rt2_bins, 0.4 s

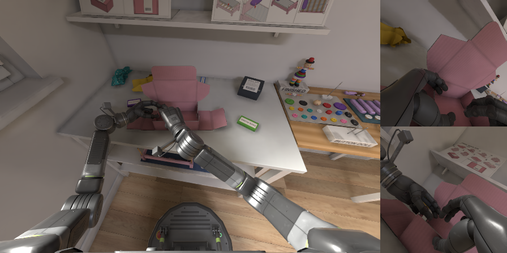R 507 112 83, 61 32 -73, 64 35 68, 38, tips 16 21 124, 23 74 125, 6 74 125, -10 40 66, -22 39 59. L 559 157 76, -1 -98 -21, -100 1 -3, 45, tips 15 -18 124, 23 -76 125, 6 -78 126, -10 -40 66, -22 -39 60. Base. Head 0 46. Camera 126 0 516, 61 0 -79, 0 -100 0

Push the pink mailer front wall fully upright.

0 128 128 128 128 128 128 165 127 126 128 128 128 128 128 128 128 128 128 128 128 128 128 128 127 124 129 113 128 137 126 128 128 128 128 128 128 129 128 128 128 128 128 128 128 128 128 128 128 128
